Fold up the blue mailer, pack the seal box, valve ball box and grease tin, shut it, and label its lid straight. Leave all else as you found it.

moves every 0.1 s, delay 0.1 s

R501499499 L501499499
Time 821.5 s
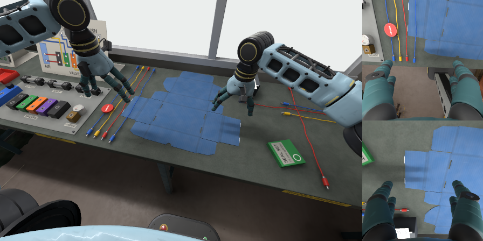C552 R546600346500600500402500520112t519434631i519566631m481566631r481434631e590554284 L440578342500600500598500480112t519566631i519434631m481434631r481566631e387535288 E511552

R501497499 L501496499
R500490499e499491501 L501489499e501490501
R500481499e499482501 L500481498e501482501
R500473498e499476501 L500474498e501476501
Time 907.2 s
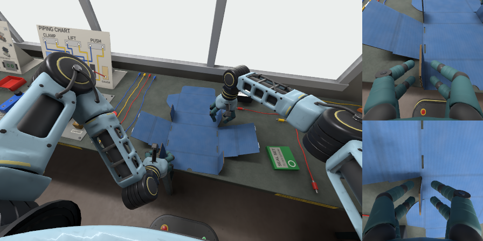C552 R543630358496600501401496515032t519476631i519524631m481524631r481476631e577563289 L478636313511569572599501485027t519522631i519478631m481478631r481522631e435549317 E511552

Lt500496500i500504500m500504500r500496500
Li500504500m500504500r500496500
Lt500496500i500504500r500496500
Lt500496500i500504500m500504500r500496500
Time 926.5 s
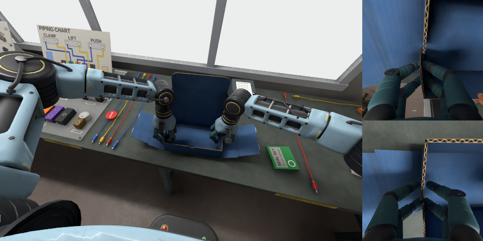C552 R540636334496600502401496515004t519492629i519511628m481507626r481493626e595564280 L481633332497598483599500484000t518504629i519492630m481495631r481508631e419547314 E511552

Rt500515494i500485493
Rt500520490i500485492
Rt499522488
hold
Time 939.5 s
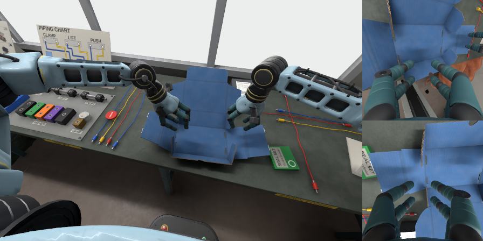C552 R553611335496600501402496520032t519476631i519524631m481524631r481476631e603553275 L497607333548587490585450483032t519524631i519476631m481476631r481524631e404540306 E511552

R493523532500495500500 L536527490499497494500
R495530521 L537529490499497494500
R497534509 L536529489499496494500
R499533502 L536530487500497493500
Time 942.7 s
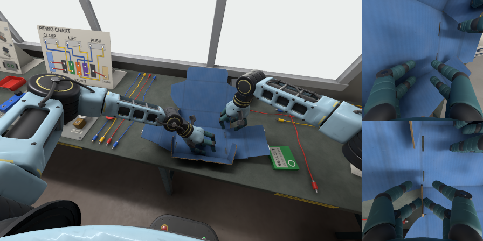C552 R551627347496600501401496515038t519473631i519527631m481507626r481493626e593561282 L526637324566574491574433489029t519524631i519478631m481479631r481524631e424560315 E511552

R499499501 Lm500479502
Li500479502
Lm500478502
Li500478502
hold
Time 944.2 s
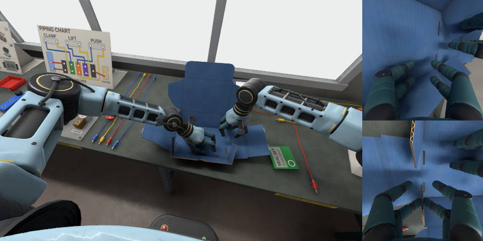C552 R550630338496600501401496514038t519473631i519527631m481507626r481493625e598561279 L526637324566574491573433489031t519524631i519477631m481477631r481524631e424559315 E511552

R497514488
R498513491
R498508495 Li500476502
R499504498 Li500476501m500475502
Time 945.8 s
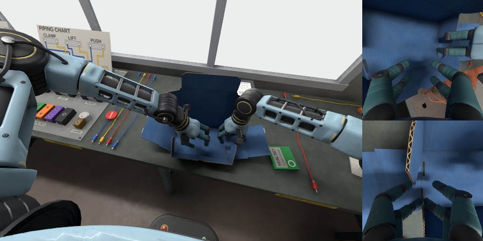C552 R549635333496600501401496514038t519473631i519527631m481507626r481493625e600563276 L515622324550586505586451484038t519524631i519470632m481469632r481524631e422537313 E511552

L476487493511496518500m500505499
L477489491512495518500
L478491491512495518500
L478491491511495518500
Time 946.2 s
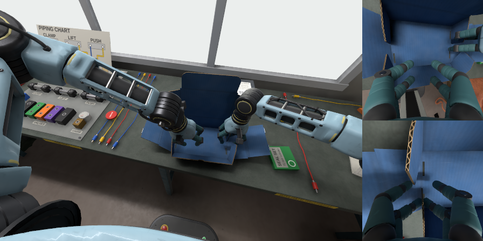C552 R549635333496600501401496514038t519473631i519527631m481507626r481493625e600563276 L506617322530593520595473483033t519524631i519475631m481476631r481524631e422528311 E511552

L478492491511495517500
L475494490510496516500
L468500489508497513500
L467504490506497509500e497493496
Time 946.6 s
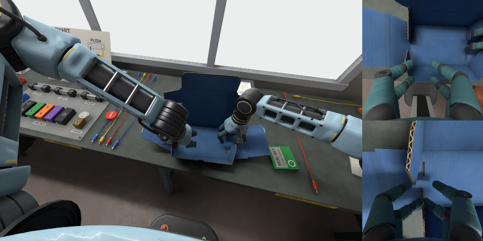C552 R548635333496600501401496514038t519473631i519527631m481507626r481493625e600563276 L496614319510594533599494486032t519524631i519475631m481476631r481524631e427521309 E511552

L477504493e496495497
hold
L497500498500500501500
hold
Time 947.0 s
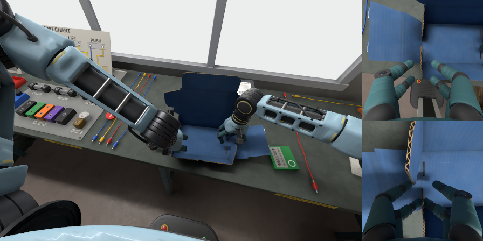C552 R549635333496600501401496514038t519473631i519527631m481507626r481493625e600563276 L489616317505593537599500488032t519524631i519475631m481476631r481524631e427519308 E511552

hold
hold
L498512505505500500500
L497524509510501499500e509521512
L497530509514502498500e509531516
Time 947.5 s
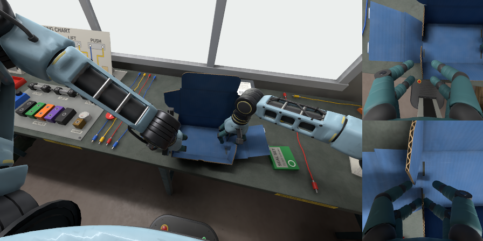C552 R549635333496600501401496514038t519473631i519527631m481507626r481493625e600563276 L489617317504592539599501488032t519524631i519475631m481476631r481524631e427519308 E511552

L498527507516501497500e513532515
L499521503517501497500e517528513
L500516500519501497500
L500513498519501497500
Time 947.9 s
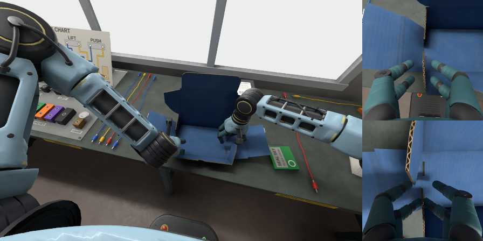C552 R549635333496600501401496514038t519473631i519527631m481507626r481493625e600563276 L488625321507585552599501487032t519524631i519475631m481476631r481524631e432530313 E511552

L500511497518500497500
L500507497513500498500
hold
hold
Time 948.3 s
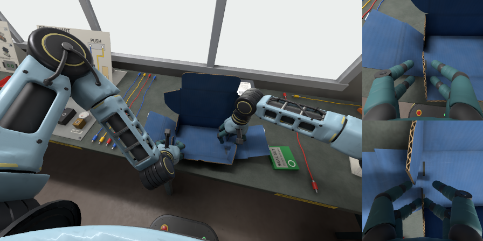C552 R548635333496600501401496514038t519473631i519527631m481507626r481493625e600563276 L488630321510571570599500486032t519524631i519475631m481476631r481524631e440539316 E511552

hold
Lt500494500i500505500m500505500r500496500
hold
Lt500494500i500505500m500505500r500496500
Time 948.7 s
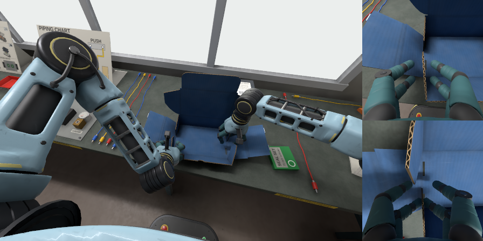C552 R549635333496600501401496514038t519473631i519527631m481507626r481493625e600563276 L488631321510568572599500486028t519521631i519477631m481478631r481523631e441540316 E511552

Lt500494500i500505500m500505500r500496500
Lt500494500i500505500m500505500r500496500
Lt500494499i500505500m500505500r500496500
Lt500494499i500505500m500505500r500496500
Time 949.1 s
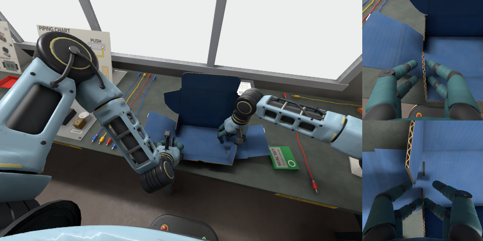C552 R549635333496600501401496514038t519473631i519527631m481507626r481493625e600563276 L488631321510568572599500486014t519514631i519483631m481484631r481518631e441540316 E511552

Lt500495500i500505500m500505500r500496500
Lt500496500i500505500m500505500r500496500
Lt500496500i500505500m500505500r500496500
Lt500496500i500505500m500505500r500496500
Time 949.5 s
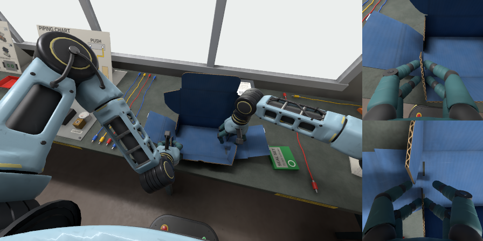C552 R548635333496600501401496514038t519473631i519527631m481507626r481493625e600563276 L488631321510568572599500486003t519508631i519489631m481489631r481514631e441540316 E511552

Li500502500m500505500r500496500
Lt500499499i500502499m500501499r500499499
Lt500491495i500515493m500512494r500487494
Lt500484490i500527484m500523485r500475486
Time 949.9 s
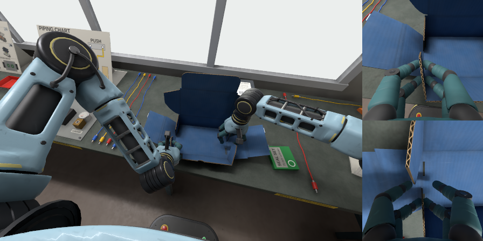C552 R548635333496600501401496514038t519473631i519527631m481507626r481493625e600563276 L488630321510568572599500486000t519506631i519490631m481494631r481512631e441540316 E511552

Lt500479487i500533478m500528480r500468480
L500500500499500500500r500470481
L500499502495500501500m500526482
L500499504490500501500
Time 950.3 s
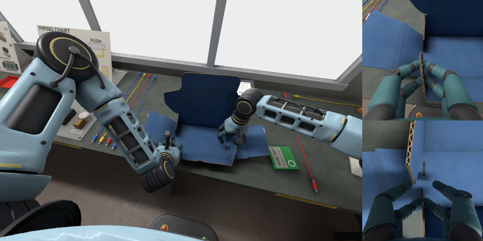C552 R548635333496600501401496514038t519473631i519527631m481507626r481493625e600563276 L488631321510569572599500486000t519505630i519492630m481497629r481510630e441540316 E511552

L500499506487500502500
L500499507486500502500
L500499507485500502500e480490495
L500500507485500501500e476498496
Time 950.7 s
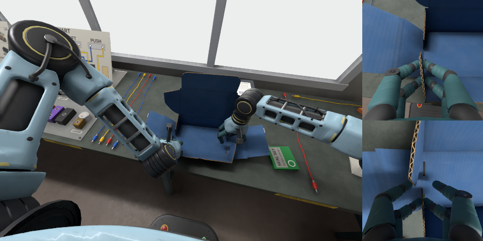C552 R548635333496600501401496514038t519473631i519527631m481507626r481493625e600563276 L489631323508580560599501486000t519504630i519492630m481497629r481510630e435535315 E511552

L501500506485500501500e474505497
L500500506486500501500e475510498
L500501507486500502500e480512498
L500501507486500502500e483512498
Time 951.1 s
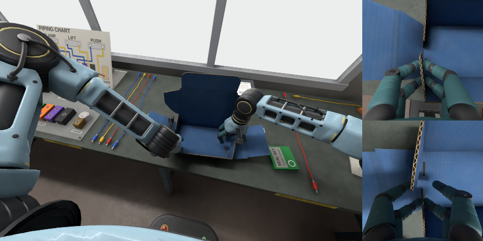C552 R549635333496600501401496514038t519473631i519527631m481507626r481493625e600563276 L489631325506589544599500486000t519504630i519492630m481497629r481510630e427536314 E511552

L501501507485501502500e488509499
L501502506485501502500e494505500
L501502506485500501500e497502500
L500502506486500501500
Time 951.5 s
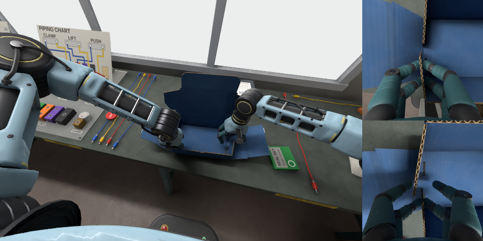C552 R549635333496600501401496514038t519473631i519527631m481507626r481493625e600563276 L489632328503596527599501486000t519504630i519492630m481497629r481510630e422539314 E511552

L500502506486500502500
L500503506486500502500
L501502503490500501500
hold
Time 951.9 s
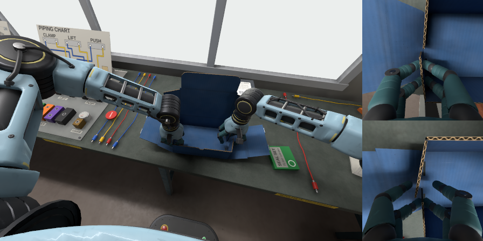C552 R548635333496600501401496514038t519473631i519527631m481507626r481493625e600563276 L489633330501599510599501486000t519504630i519492630m481496629r481509630e423540314 E511552

L500500500t499481489
hold
hold
Rt500517500i500491501
Rt500522496i500483495
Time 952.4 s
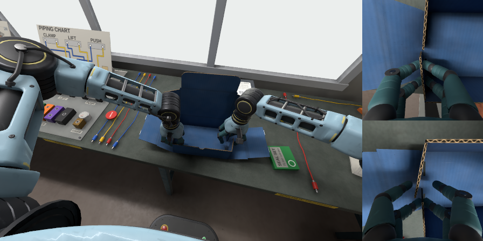C552 R549635333496600501401496514038t519473631i519527631m481507626r481493625e600563276 L490633330501600509599500486000t519504630i519492630m481496629r481509630e423541314 E511552

Rt500522495i500483495
Rt500519493i500483494
Ri500484493
Rt500515493i500484492
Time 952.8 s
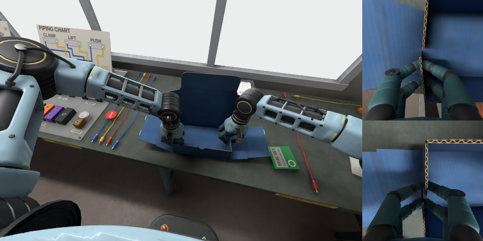C552 R549635333496600501401496514000t519497627i519512628m481507626r481493625e600563276 L490633330501600509599500486000t519504630i519492630m481496629r481509630e423541314 E511552

Rt500520489
Rt500521487
hold
Rt500506495
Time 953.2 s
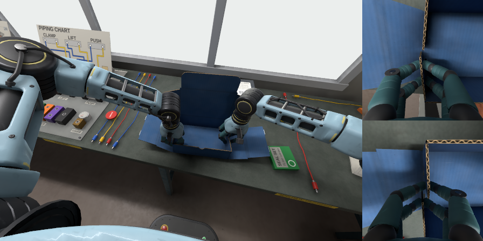C552 R549635333496600501401496514000t519501627i519514628m481507626r481493625e600563276 L490633330501600509599500486000t519504630i519492630m481496629r481509630e423541314 E511552

Rt500509493
Rt500512490
Rt500517486
R500501500500500500500t500520483 Lt500486492i500525485m500521487r500477487
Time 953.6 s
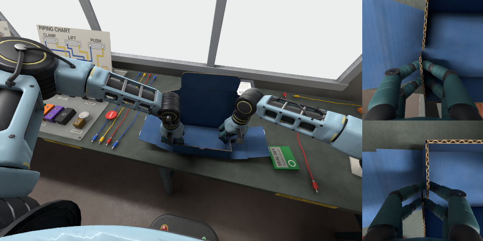C552 R549635333496600501401496514000t519500627i519513628m481507626r481493625e600563276 L490633330501600509599500486000t519504630i519492630m481496629r481509630e423541314 E511552

R500501499502500500500t500523480 Lt500495498i500509496m500508496r500492496
R500502499505500500500 Lt500501500i500499500m500499500r500501500
L500500499t500503500i500497500m500497500r500503500
L500497499t500505500i500495500m500495500r500505500
